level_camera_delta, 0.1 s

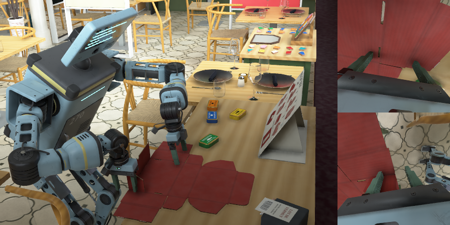R -192 888 1281, 9 99 7, -95 7 30, 60. L 17 896 1520, 18 98 -6, 30 0 95, 110. Base. Camera 1692, -2 42 91, 100 4 0

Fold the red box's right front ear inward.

R519489526502500508484 L498514503501501501501 B500500500
